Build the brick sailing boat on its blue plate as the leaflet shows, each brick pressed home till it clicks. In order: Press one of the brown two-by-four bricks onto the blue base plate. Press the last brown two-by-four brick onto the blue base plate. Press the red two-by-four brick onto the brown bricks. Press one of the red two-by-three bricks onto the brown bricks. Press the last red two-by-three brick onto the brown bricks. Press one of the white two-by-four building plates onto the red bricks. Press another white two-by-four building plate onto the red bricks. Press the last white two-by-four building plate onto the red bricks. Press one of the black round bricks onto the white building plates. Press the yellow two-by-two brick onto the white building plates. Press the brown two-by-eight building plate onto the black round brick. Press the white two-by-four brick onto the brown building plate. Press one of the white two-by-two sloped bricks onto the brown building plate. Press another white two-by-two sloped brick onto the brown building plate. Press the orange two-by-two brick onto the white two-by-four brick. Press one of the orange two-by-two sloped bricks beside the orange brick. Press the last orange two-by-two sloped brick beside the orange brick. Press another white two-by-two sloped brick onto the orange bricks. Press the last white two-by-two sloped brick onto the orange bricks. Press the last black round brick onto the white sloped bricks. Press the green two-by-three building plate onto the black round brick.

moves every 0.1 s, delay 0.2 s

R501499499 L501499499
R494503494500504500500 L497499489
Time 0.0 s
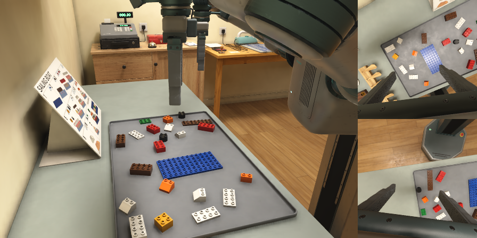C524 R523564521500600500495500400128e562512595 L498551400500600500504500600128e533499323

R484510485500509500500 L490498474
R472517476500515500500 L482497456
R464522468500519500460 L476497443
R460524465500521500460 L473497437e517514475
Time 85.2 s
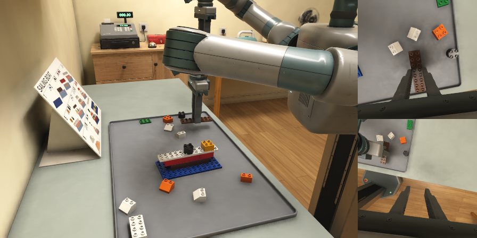C524 R529552549500600500469500595043e586512605 L517610484499600501480499598031e504525401

L492480434499496499500
L492482433499496500500e507486436
L492483432499496500500
L492485432499496500500
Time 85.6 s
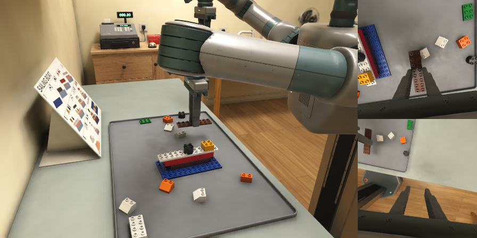C524 R529552549500600500469500595043e586512605 L513603462500600501475499597031e504521378

L491486432499496500500
L491489433499496500500
L492493435500496500500
L494501448
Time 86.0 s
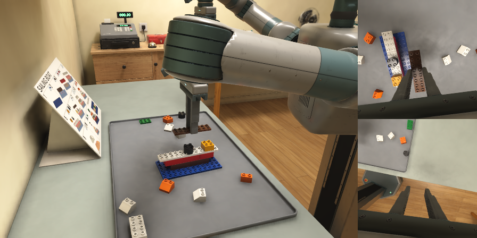C524 R529552549500600500469500595043e587512605 L510599439499600501471499596031e509518354

L497509464499498499500
L499509481e505505486
L499505492499499500500e502500495
L500501498
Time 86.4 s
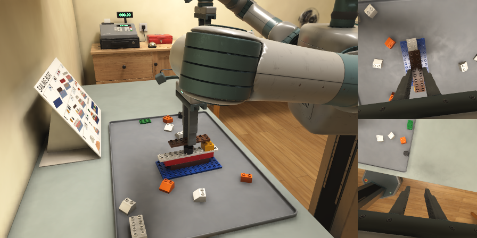C524 R529552549500600500469500595043e587512605 L508600424500600500468500595031e514520340

hold
hold
L500503501
L500505502500501500500
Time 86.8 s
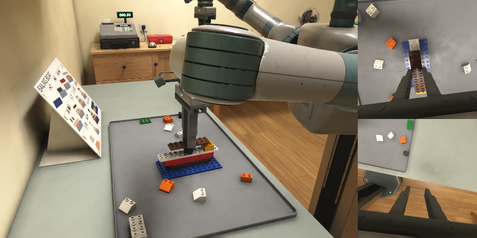C524 R529552550500600500469500595043e587512605 L508601424500600500468500595031e514520340

L500505500
L501501497
L502500498
L503500500
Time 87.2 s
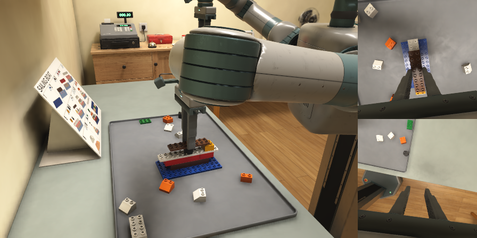C524 R529552549500600500469500595043e587512605 L507602424500600500468500595031e514520341

L501499501
L498499499
L499500499
L501502499
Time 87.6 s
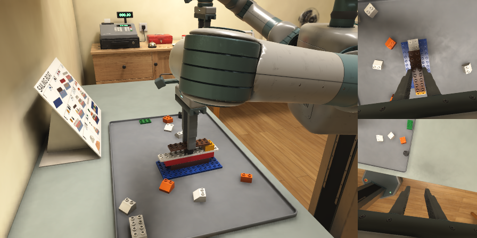C524 R529552549500600500469500595043e587512605 L507602424500600500468500595031e514521341

L502506499
L502511499
L502511499
hold
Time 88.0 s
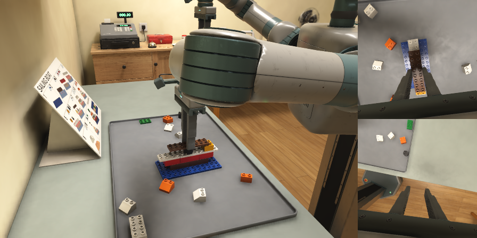C524 R529552549500600500469500595043e587512605 L507603424500600500468500595031e514521340

hold
L502504499
L502500499
hold
L502499499500500500512
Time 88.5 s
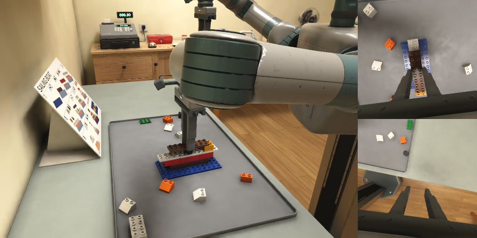C524 R529552549500600500469500595043e586512605 L507603424500600500468500595031e514522340

hold
hold
hold
L501497498
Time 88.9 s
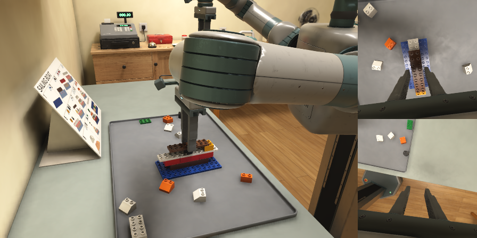C524 R529552549500600500469500595043e587512605 L507603424500600500468500595043e514521340

L499485495500503500500
L496473489500507500500
L489471473500518500500
L482480457500529500500
L476493445500538500500e525509457
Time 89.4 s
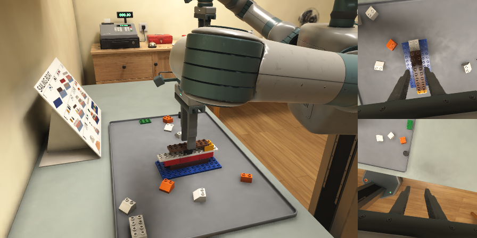C524 R529552550500600500469500595043e587512605 L506598422500600500473500596043e516518337

L473502441500541500500e526512458
L474509441500542500500
L474512442500541500500
L475515442500541501500
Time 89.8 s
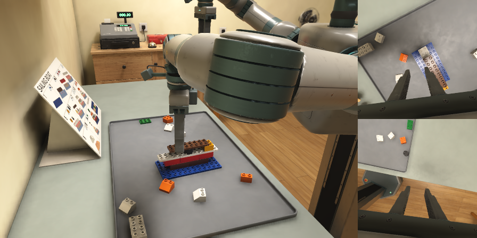C524 R529552549500600500469500595043e587512605 L499595407500600500510500599043e523521325

L474516442499541501500
L474519442499541501500
L474519443499540501500e519513480
L475520444499539501500
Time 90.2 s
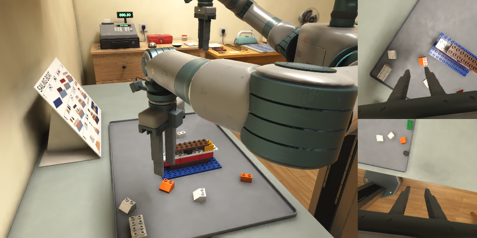C524 R529552549500600500469500595043e587512605 L489600387500600501556499583043e532528313

L476519447500538501500
L481517455500532501500
L485514466500525501500
L491508480499515501500
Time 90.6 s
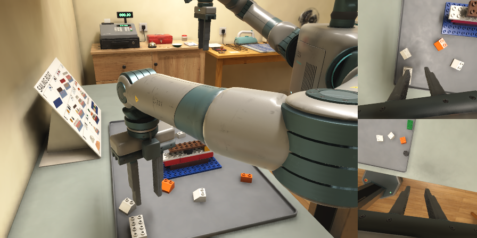C524 R529552549500600500469500595043e587512605 L480607368500600501587499549043e538532306

hold
hold
hold
hold
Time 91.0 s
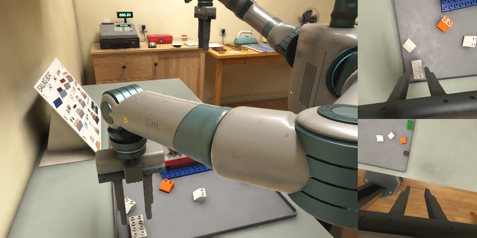C524 R529552549500600500469500595043e587512605 L475610359500600501596500527043e540535304

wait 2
L501499501
hold
L501498501
hold
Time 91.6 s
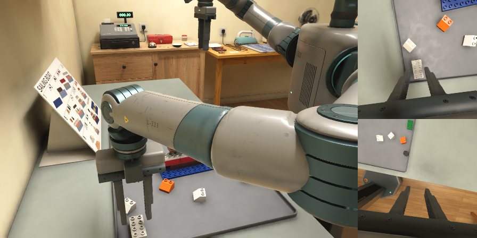C524 R529552549500600500469500595043e587512605 L475610359500600500596500527043e540535304

hold
hold
L502513500
L502525499
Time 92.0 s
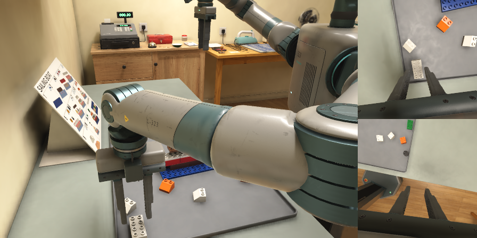C524 R529552549500600500469500595043e587512605 L475610359500600500596500527043e540535304

L502530498
L501523499
L501513499
hold
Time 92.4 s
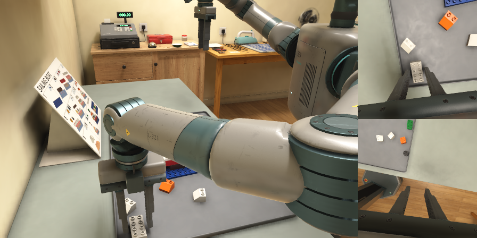C524 R529552549500600500469500595043e587512605 L476619359500600500596500527043e540539304

L501501500
L501499500500500500460
L501499500500500500460e499497501
L501499500500500500460
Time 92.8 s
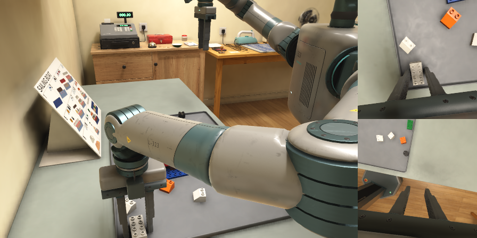C524 R529552549500600500469500595043e587512605 L476620359500600500596500527043e540540304

hold
hold
hold
L506491511500507500500
L511483523500515500500
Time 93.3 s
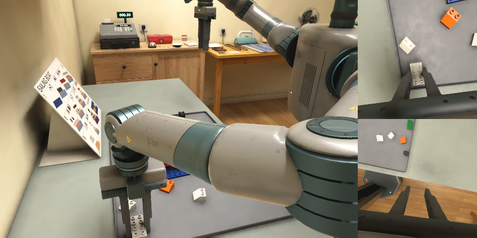C524 R529552549500600500469500595043e587512605 L476620359500600500596500527031e540539304

L518475538500525500500
L522473547500531500500
L525473553500535500500e482486517
L526474555500536500500e479485521
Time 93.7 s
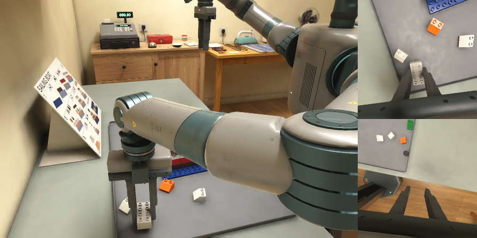C524 R529552549500600500469500595043e586512605 L480615367500600500600500508031e538537305

L527474555501537499500e478484523
L527475555501537499500
L526475555501537499500
L527477555500537500500
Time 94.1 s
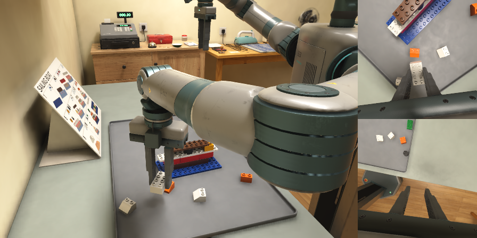C524 R529552549500600500469500595043e587512605 L489606386500600500594500465031e532532312

L527479556500537500500
L528480556500537500500e473486540
L527484556501537500500e474487542
L526490553501536500500
